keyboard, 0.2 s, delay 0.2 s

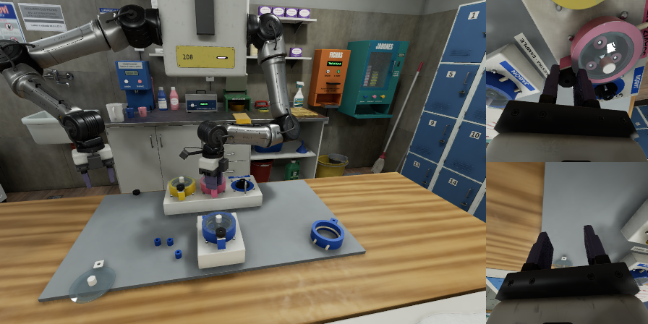R -437 353 614, 0 100 0, 81 0 58, 50. L -90 387 664, 0 100 0, 38 0 92, 25. Base. Camera 504, 1 42 91, 100 -2 0

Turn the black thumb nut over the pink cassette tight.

L> e23 x25
